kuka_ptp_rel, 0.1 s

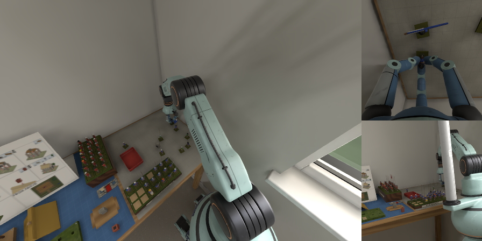R joints 18 49 68 0 60 -73, 559 -202 48, -9 -2 -100, 57 82 -6, 7, tips 0 -12 146, 10 6 146, -10 5 146. Torso joints 268. Base. Head -41 46. Camera 34 157 698, 53 -46 -72, -65 -76 0

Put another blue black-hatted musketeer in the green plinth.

PTP_REL {A1 0.00, A2 -0.94, A3 0.12, A4 0.00, A5 0.82, A6 0.00}
GRIP(0.0)
SET_index({index_x 1.0, index_y -0.2, index_z -0.1})
SET_middle({middle_x 0.8, middle_y 1.2, middle_z 0.5})
